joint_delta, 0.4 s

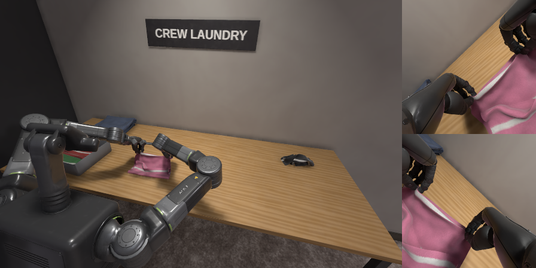R joints 111 29 -95 96 -121 65 -116, 630 -57 78, 12 3 -99, 97 19 13, 0, tips 14 45 122, 17 57 125, 4 57 125, -13 51 122, -28 53 109. L joints 132 33 -124 101 68 -49 74, 622 123 78, 12 -1 -99, -98 13 -12, 0, tips 16 -48 122, 28 -55 125, 3 -55 126, -13 -49 122, -28 -51 109. Torso joints 152. Base. Camera -155 -466 733, 84 22 -50, 27 -96 2

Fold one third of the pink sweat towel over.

R509507504515507511503500t505525487i503479491m501491497r500501500l500500500 L510506505511506494497500t503476486i492517492m501510495r500500500l500499500 B500500500
